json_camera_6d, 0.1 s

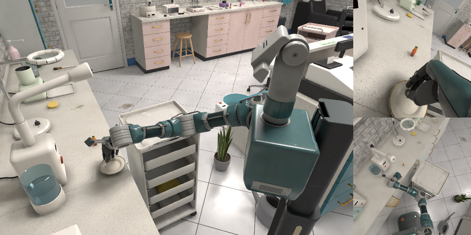R -295 171 991, -22 83 52, -42 -56 72, 0, tips 15 37 124, 21 53 126, 4 50 126, -12 52 122, -28 54 109. Camera 1610, -1 -82 -57
{"arm": {"position": [-0.295, 0.171, 0.991], "rotation": [-0.880, 0.059, -0.470, -0.420, -0.559, 0.715], "gripper": 0.000, "thumb": [0.015, 0.037, 0.124], "index": [0.021, 0.053, 0.126], "middle": [0.004, 0.050, 0.126], "ring": [-0.012, 0.052, 0.122], "little": [-0.028, 0.054, 0.109]}}

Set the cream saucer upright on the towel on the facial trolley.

{"arm": {"position": [-0.295, 0.171, 0.991], "rotation": [-0.881, 0.059, -0.470, -0.420, -0.559, 0.715], "gripper": 0.026, "thumb": [0.015, 0.023, 0.124], "index": [0.021, 0.070, 0.125], "middle": [0.004, 0.069, 0.126], "ring": [-0.012, 0.068, 0.122], "little": [-0.028, 0.072, 0.109]}}
